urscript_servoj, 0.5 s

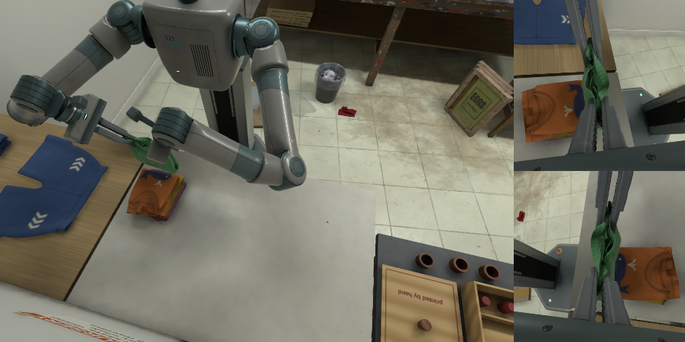R joints 68 34 -45 118 -72 100 0, 461 -79 222, -23 48 -85, 96 -3 -28, 8. L joints 66 25 -44 116 -77 98 1, 464 6 223, -25 -55 -80, -96 4 28, 8. Torso joints 644. Base. Camera 855 434 875, -50 -15 -85, -25 97 -2
servoj([1.1954, 0.5927, -0.7903, 2.0640, -1.2594, 1.7409, 0.0085]) # right
rq_move(239) # right
servoj([1.1455, 0.4276, -0.7616, 2.0230, -1.3495, 1.7153, 0.0140]) # left
rq_move(239) # left
set_torso([0.644])
set_base([0.000, 0.000, 0.0000])

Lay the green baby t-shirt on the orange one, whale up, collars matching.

servoj([1.1690, 0.5835, -0.8874, 1.8498, -1.1331, 1.7367, -0.0644]) # right
rq_move(247) # right
servoj([1.1238, 0.4219, -0.8436, 1.7971, -1.2047, 1.7130, -0.0651]) # left
rq_move(242) # left
set_base([0.000, 0.000, -0.0002])
